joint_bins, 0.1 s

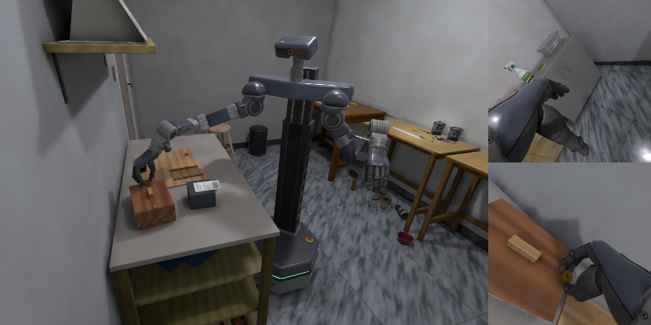R joints 46 73 -66 58 39 -72 42, 658 -434 99, 0 0 -100, 82 -57 0, 16, tips 7 30 124, 31 57 125, 12 65 125, -10 41 63, -22 40 56. L joints 99 37 -42 129 56 -99 -5, 341 419 172, 20 4 -98, -96 -17 -20, 96, tips 15 12 123, 21 -106 124, 4 -106 125, -13 -107 122, -28 -104 102. Torso joints 520. Base. Camera 1359 372 680, -81 -39 -44, -45 89 3

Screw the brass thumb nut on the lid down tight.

128 128 128 128 128 128 128 0 131 128 128 128 128 128 127 125 127 128 128 128 128 128 128 128 128 128 128 128 128 128 255 128 128 128 128 128 128 128 128 128 128 128 128 128 128 128 128 128 128 128
